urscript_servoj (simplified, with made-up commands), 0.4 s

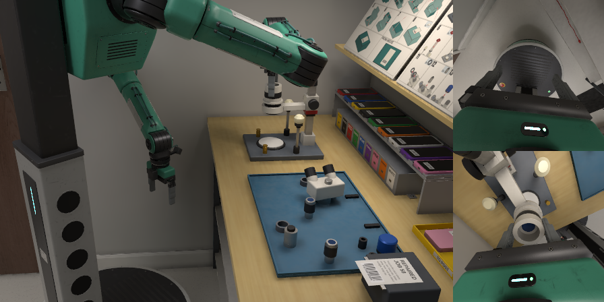R joints 62 31 -70 92 65 -96 113, 611 -154 1022, 0 -3 -100, -84 -54 1, 57. L joints 38 18 -115 88 32 -60 99, 269 46 652, 0 0 -100, 0 -100 0, 110. Torso joints 812. Base. Camera -518 -1132 1494, 62 66 -43, 73 -68 2
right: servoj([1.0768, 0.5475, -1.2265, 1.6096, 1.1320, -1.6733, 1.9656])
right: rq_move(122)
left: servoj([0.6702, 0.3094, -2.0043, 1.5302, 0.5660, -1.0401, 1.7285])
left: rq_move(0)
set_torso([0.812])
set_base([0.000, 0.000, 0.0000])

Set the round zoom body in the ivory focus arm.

right: servoj([1.0648, 0.5469, -1.2306, 1.6024, 1.1211, -1.6596, 1.9605])
right: rq_move(145)
set_base([0.000, 0.000, 0.0003])
